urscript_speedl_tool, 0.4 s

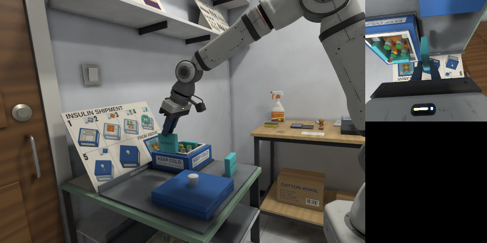R -64 158 746, -39 88 26, -57 -1 -82, 19. Camera 333, -1 17 99, 100 7 0

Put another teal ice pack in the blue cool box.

speedl(in_tool([-0.038, -0.133, 0.032, 0.00, 0.00, 0.00]), a=5)
rq_move(255)
